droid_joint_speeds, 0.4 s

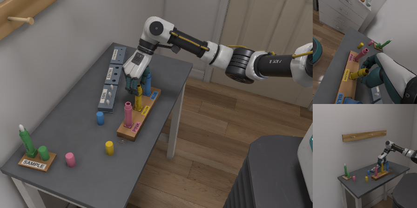R joints 26 45 84 76 -90 -57, 481 -420 124, 0 -1 -100, 52 85 -1, 19, tips 15 30 124, 24 65 125, 6 64 125, -10 43 56, -22 42 51. Torso joints 343. Base. Camera 377 353 833, 3 -71 -71, -99 -10 5

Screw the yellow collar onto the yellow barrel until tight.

[-0.65, 0.11, 0.76, -0.93, 0.80, 2.06, 0.95, 0.000, 0.000, 0.000, 0.000, 0.000, 0.000, 0.000, 0.000, 0.000, 0.000, 0.000, 0.000, 0.000, 0.000, 0.000, 0.000, 0.000, 0.000, 0.000]
